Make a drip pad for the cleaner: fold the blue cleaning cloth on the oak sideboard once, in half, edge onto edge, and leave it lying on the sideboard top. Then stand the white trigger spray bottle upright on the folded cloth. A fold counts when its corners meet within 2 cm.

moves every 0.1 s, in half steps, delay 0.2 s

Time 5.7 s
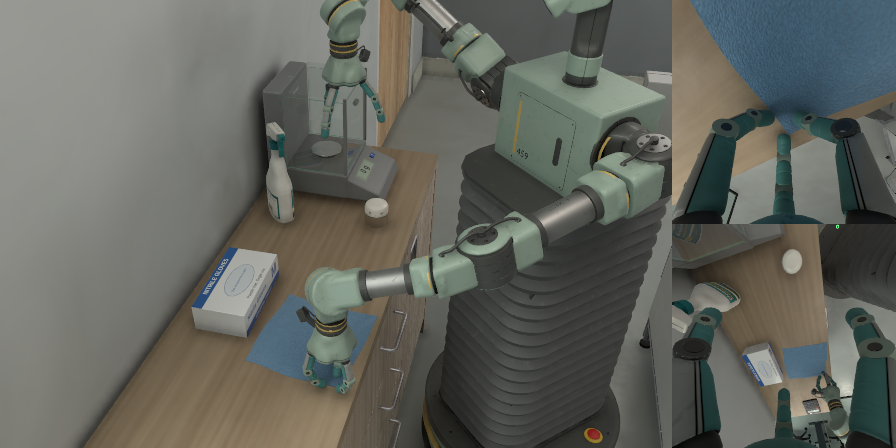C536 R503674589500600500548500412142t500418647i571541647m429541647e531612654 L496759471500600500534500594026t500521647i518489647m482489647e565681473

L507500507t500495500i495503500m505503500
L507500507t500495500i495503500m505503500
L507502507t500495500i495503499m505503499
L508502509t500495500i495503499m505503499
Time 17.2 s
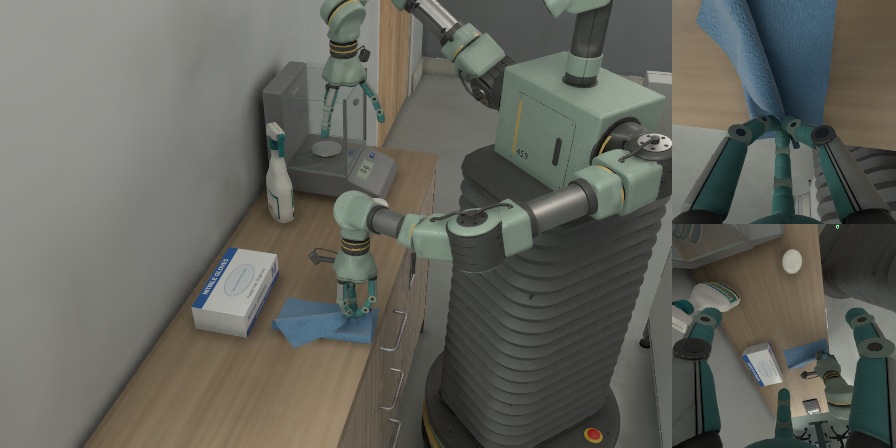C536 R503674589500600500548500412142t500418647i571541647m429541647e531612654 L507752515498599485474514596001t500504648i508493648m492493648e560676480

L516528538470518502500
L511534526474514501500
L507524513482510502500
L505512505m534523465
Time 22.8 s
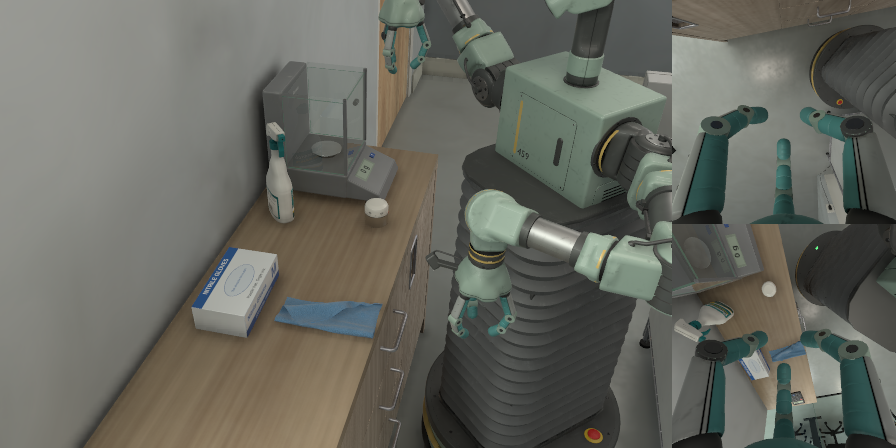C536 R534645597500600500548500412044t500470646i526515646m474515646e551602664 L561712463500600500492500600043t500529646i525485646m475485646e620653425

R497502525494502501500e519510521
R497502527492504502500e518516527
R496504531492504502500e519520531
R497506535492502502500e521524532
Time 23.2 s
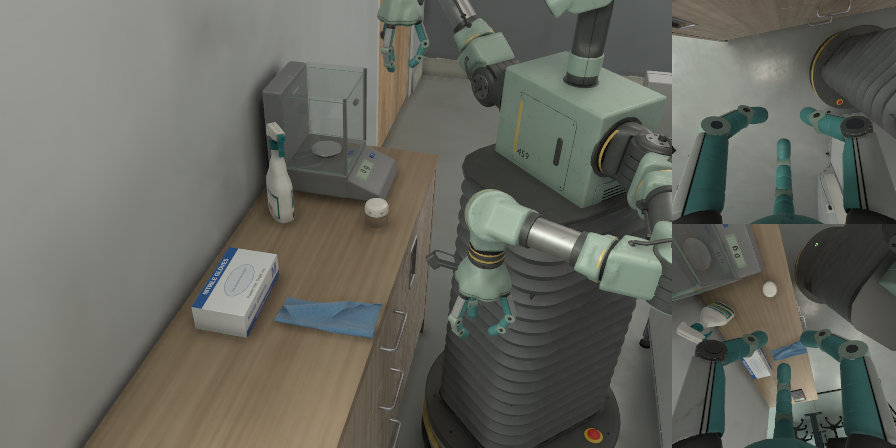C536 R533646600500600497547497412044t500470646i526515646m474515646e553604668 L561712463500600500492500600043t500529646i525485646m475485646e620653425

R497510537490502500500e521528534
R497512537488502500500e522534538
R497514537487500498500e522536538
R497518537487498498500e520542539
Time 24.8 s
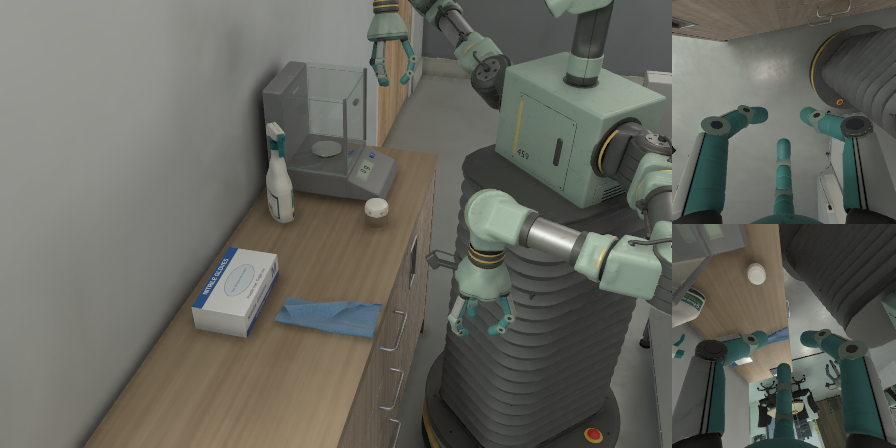C536 R530665616507591460559464427044t500470646i526515646m474515646e562640692 L561712463500600500492500600043t500529646i525485646m475485646e620653425

R501534463486468503500e449560488
R502530459487466505500e445552483
R505526454489464506500e445540479
R507522452491462508500e441532471
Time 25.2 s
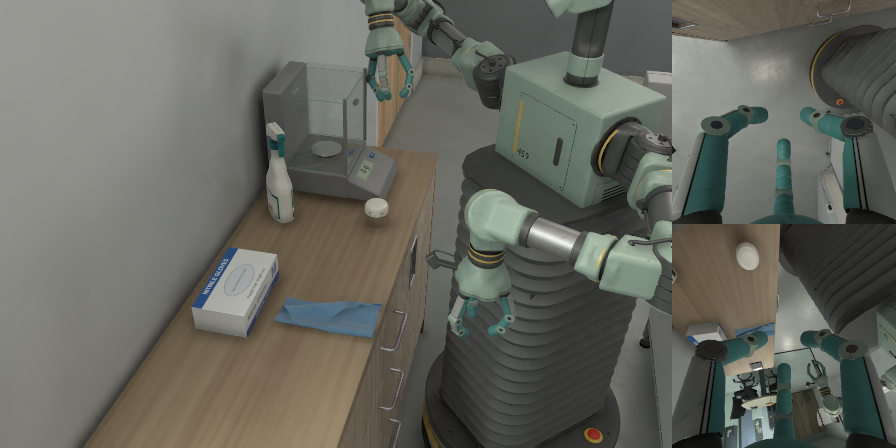C536 R530671611514587453571458443044t500470646i526515646m474515646e556651691 L561712463500600500492500600043t500529646i525485646m475485646e620653425

R510520449494462509500e440524467
R510516449494462511500e439518461
R512514449497462513500
R513510452498460513500
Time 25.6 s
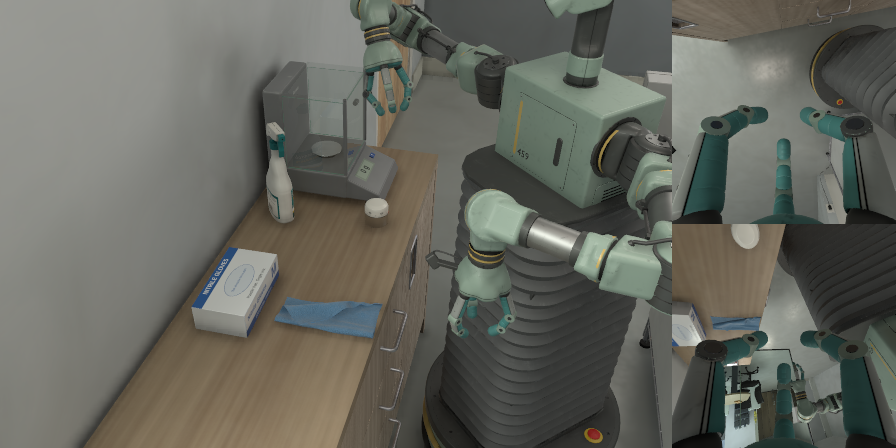C536 R531675603520586453582459461044t500470646i526515646m474515646e546657687 L561712463500600500492500600043t500529646i525485646m475485646e620653425

R514508456503462514500
R512506459503462516500
R513504463506464517500
R512504469508466517500
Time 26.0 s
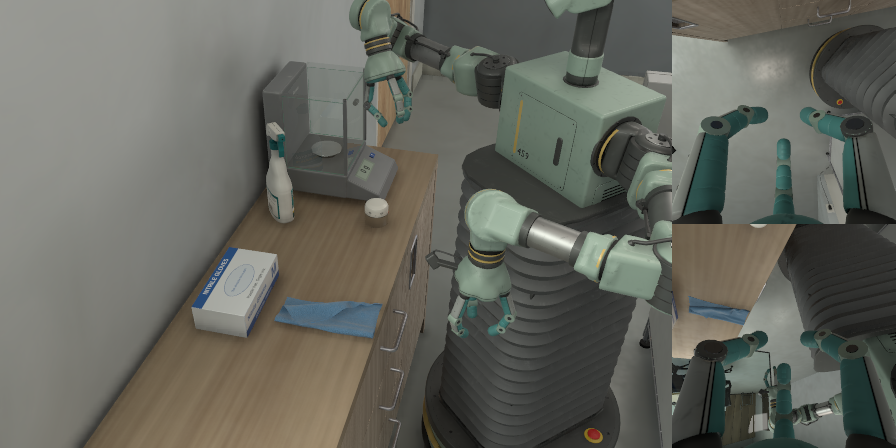C536 R533678594525587458593466485044t500470646i526515646m474515646e535660679 L561712463500600500492500600043t500529646i525485646m475485646e620653425

R511502475509468516500
R510502480511470516500e504394491 Le498500498
R509500484512472518500e526358507
R508500490514474518500e535348513
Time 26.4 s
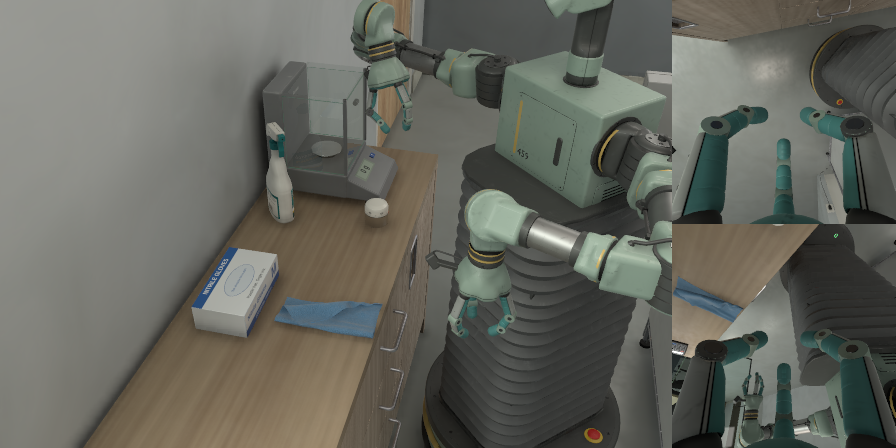C536 R534679589524591466597475501044t500470646i526515646m474515646e524662669 L561712463500600500492500600043t500529646i525485646m475485646e620653425

R507500494514474520500e533360503
R504500501517474521500e529374494
R501498506517476521500e526390489
R500496510519480521500e520410486
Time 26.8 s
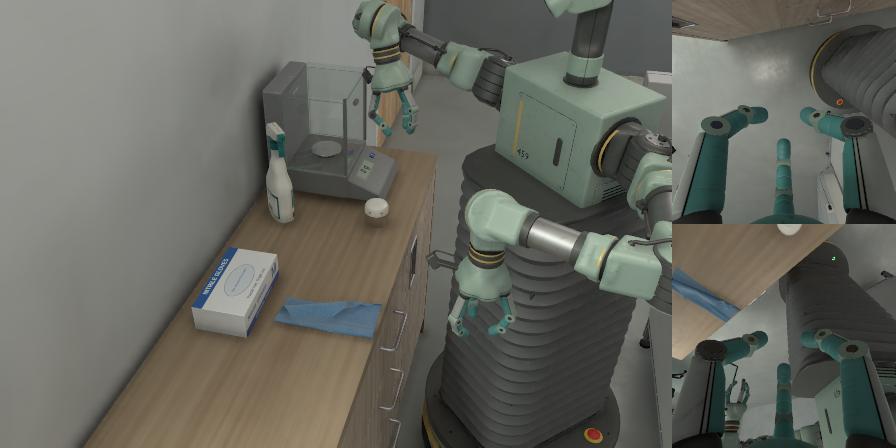C536 R535679587520595476597483515044t500470646i526515646m474515646e524648668 L561712463500600500492500600043t500529646i525485646m475485646e620653425

R498494511516486517500e515432485
R498496511513488514500e511450485
R496494511511490512500e514454487
R498494513511492512500e514458489
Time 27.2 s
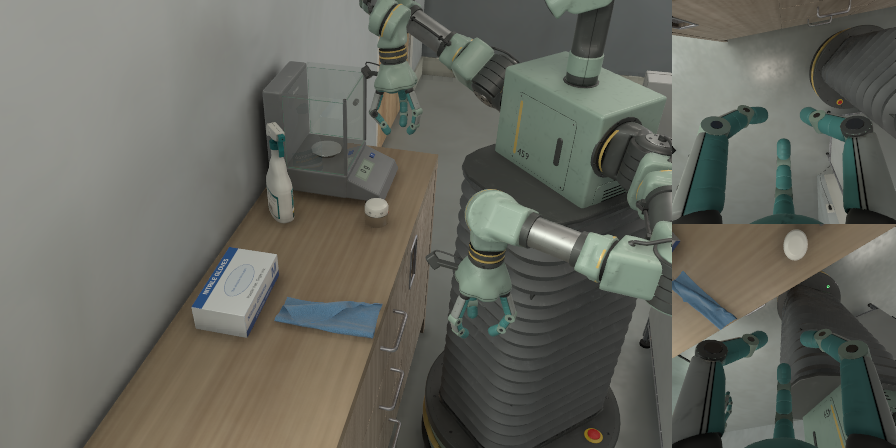C536 R535679588512598487597492524044t500470646i526515646m474515646e528631666 L561712463500600500492500600043t500529646i525485646m475485646e620653425

R498494513510494510500e514460491
R498494513510494508500e514464491
R498494513509496506500e513470493
R498494513507496507500e513474493
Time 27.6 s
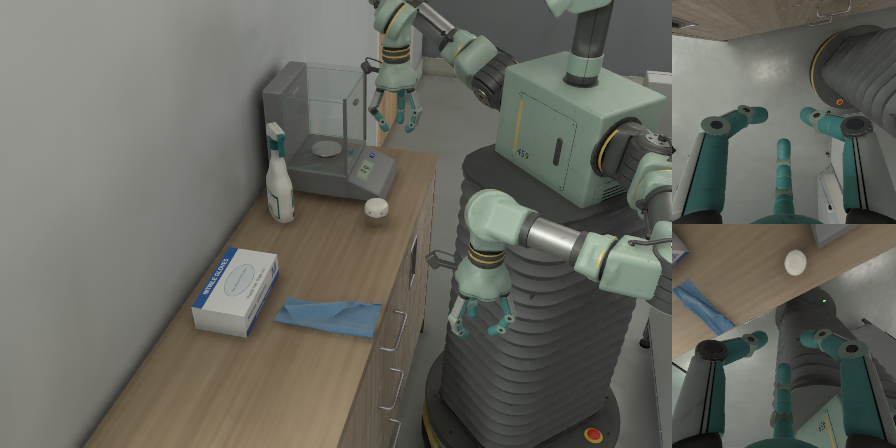C536 R533679591505600494595497530044t500470646i526515646m474515646e531624664 L561712463500600500492500600043t500529646i525485646m475485646e620653425

R500494510506498507500e511480496
R500496508505498505500e507484496
R501496506e505488495
hold
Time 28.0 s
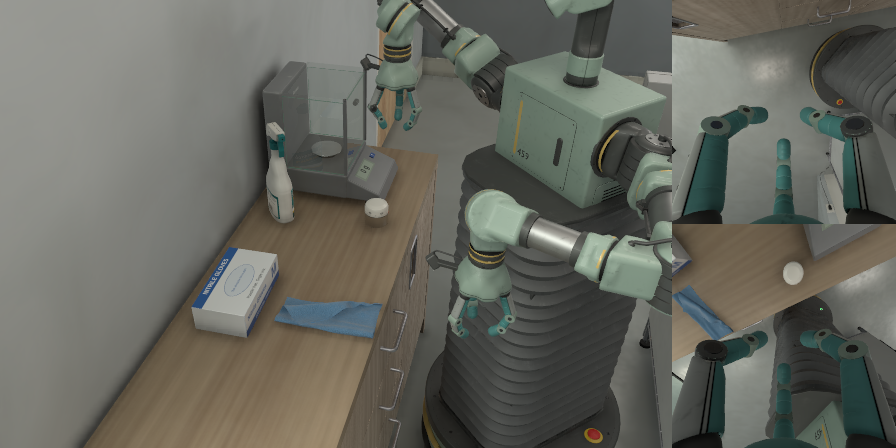C536 R533678593501600499595500532044t500470646i526515646m474515646e534619664 L561712463500600500492500600043t500529646i525485646m475485646e620653425

hold
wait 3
R484514481500498502500e473508477
R463534461500494502500e448520455
R443552438500492500500e429524433
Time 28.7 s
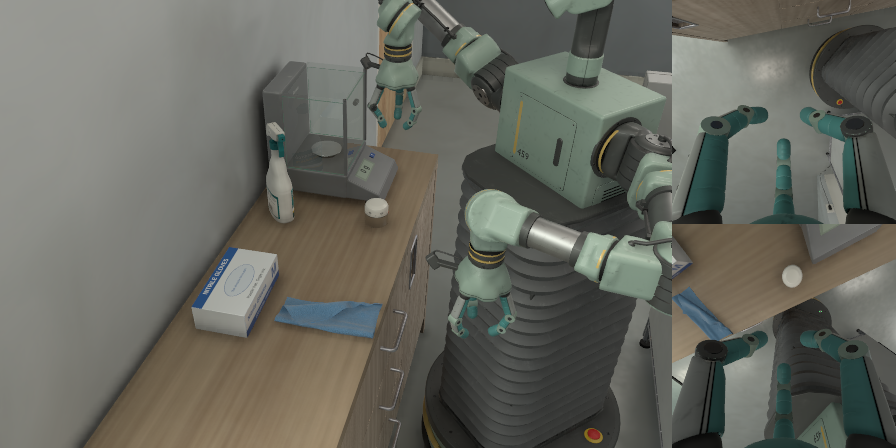C536 R532678593500600500595500532044t500470646i526515646m474515646e534618664 L561712463500600500492500600043t500529646i525485646m475485646e620653425

R432560426500492500500
R427564423500492500500
R427566423498492502500
R429566423498490502500
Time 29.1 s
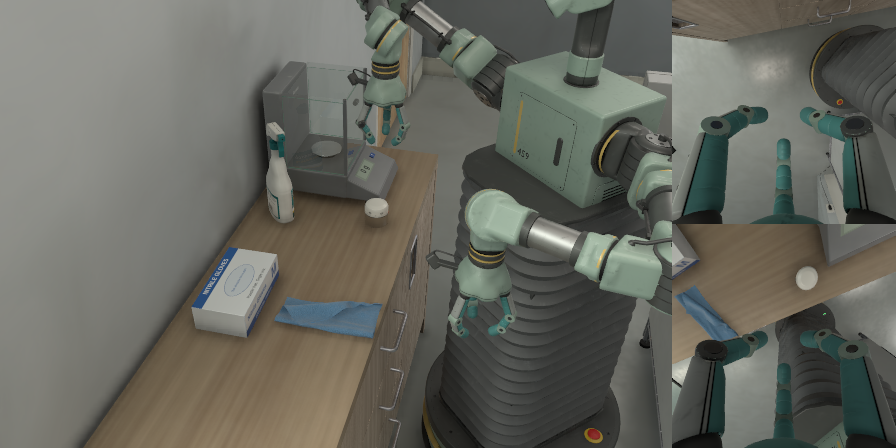C536 R526684586500600500594500535044t500470646i526515646m474515646e525621654 L561712463500600500492500600043t500529646i525485646m475485646e620653425

R427564423498490502500
R427564423498490500500
R425566421498492500500
R427566421498492500500
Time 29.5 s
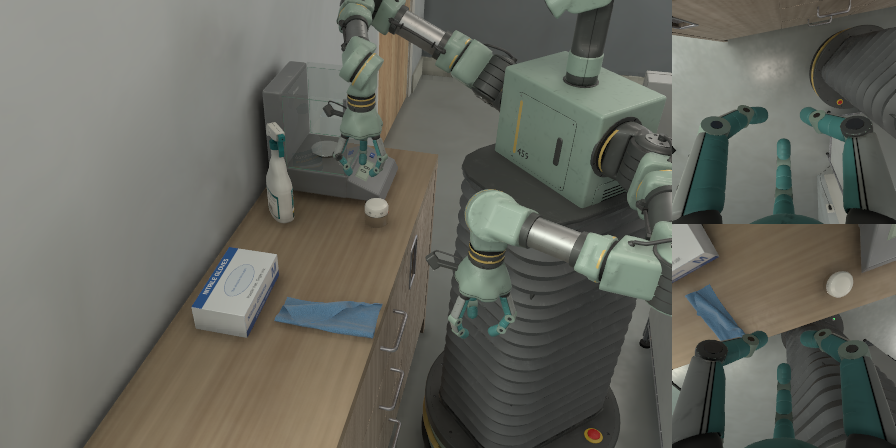C536 R511698570500600501591500541044t500470646i526515646m474515646e515624639 L561712463500600500492500600043t500529646i525485646m475485646e620653425

R427566421500492502500
R427564423498490502500
R428564425498490502500e476544401
R430568426498490502500
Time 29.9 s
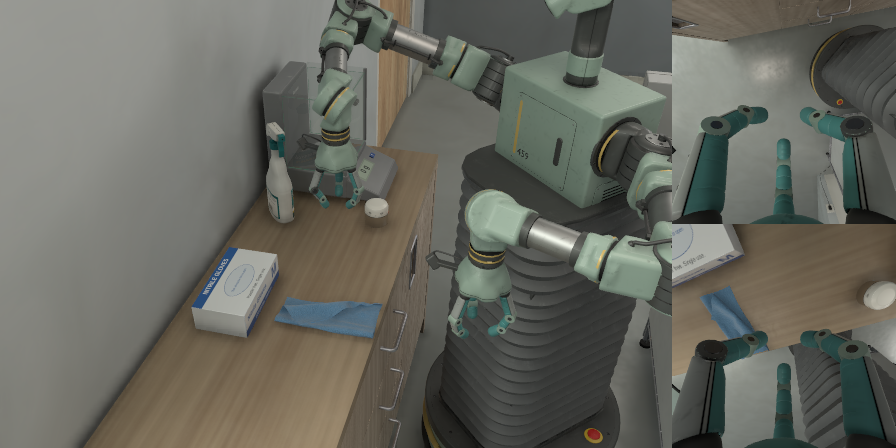C536 R499708558501600500589499545044t500470646i526515646m474515646e508631623 L561712463500600500492500600043t500529646i525485646m475485646e620653425

R432574428498492502500
R438586435498492502500
R446594444498492502500
R457602458500490502500
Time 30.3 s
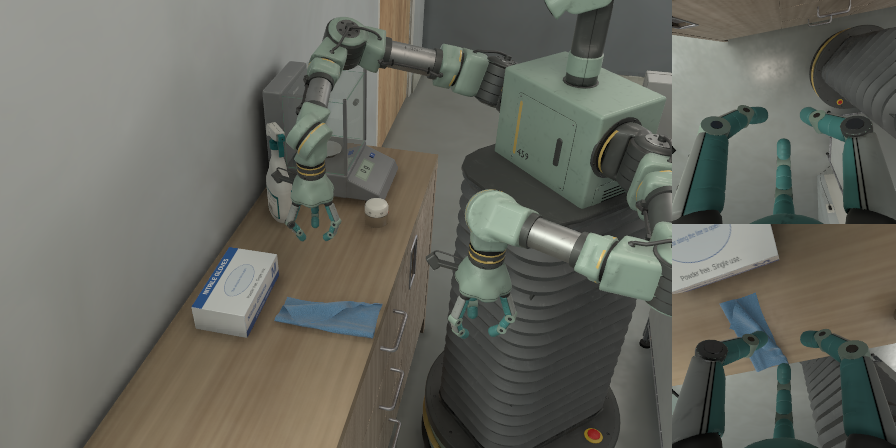C536 R484722543500600501586499551044t500470646i526515646m474515646e504639606 L561712463500600500492500600043t500529646i525485646m475485646e620653425

R469604468500492502500
R482592481498492502500
R492574491
R498542498498496500500
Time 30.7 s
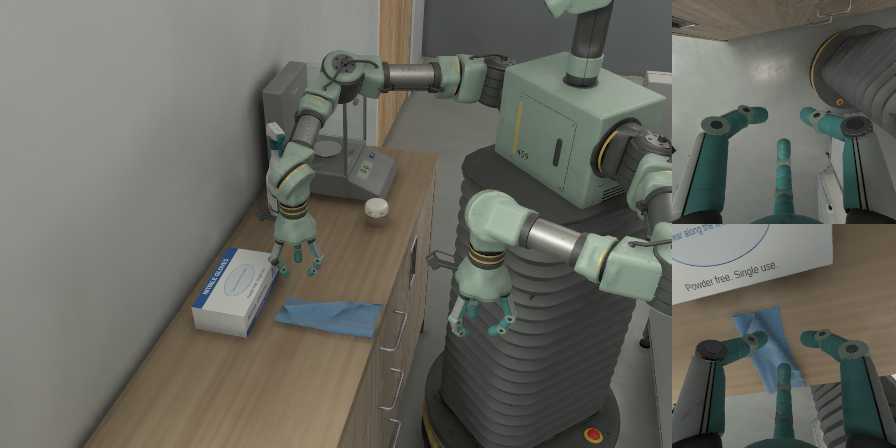C536 R476740534500600501583499555044t500470646i526515646m474515646e502653593 L561712463500600500492500600043t500529646i525485646m475485646e620653425

hold
hold
R502498502
hold
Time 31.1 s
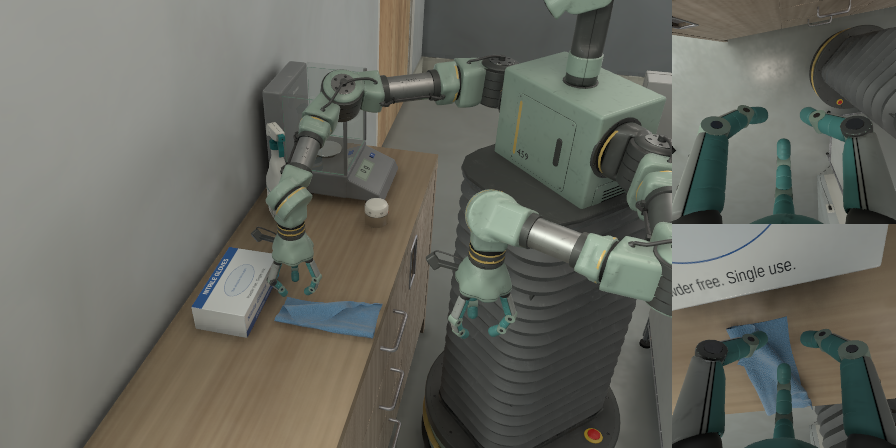C536 R474750533500600500582500557044t500470646i526515646m474515646e503661590 L561712463500600500492500600043t500529646i525485646m475485646e621653425

R503502504
R513516503
R521532504
R521538504
R511532502
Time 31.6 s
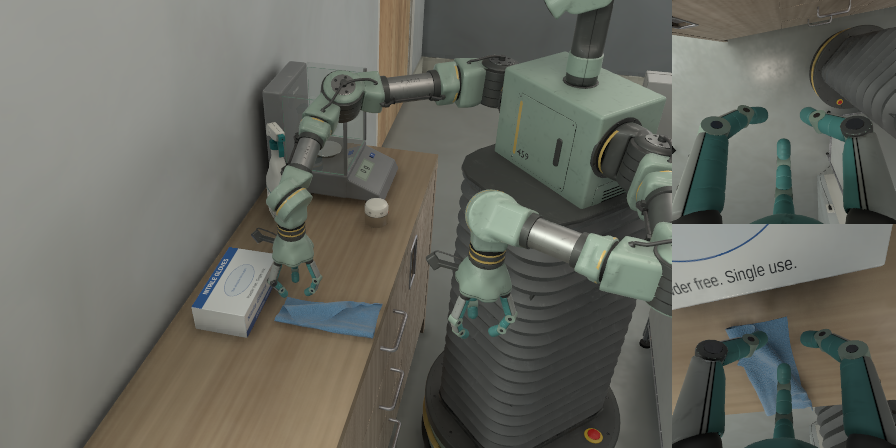C536 R474750533500600500582500557044t500470646i526515646m474515646e503661590 L561712463500600500492500600043t500529646i525485646m475485646e621653425

R503518495
R501506485
R501498477
R500498471
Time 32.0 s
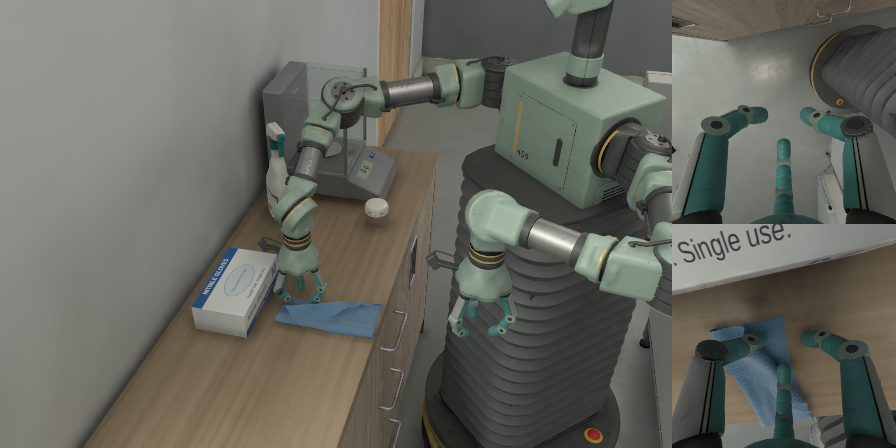C536 R477757533500600500582500557044t500470646i526515646m474515646e503665590 L561712463500600500492500600043t500529646i525485646m475485646e620653425

R500498469
R500498471
R500496478
R499496486
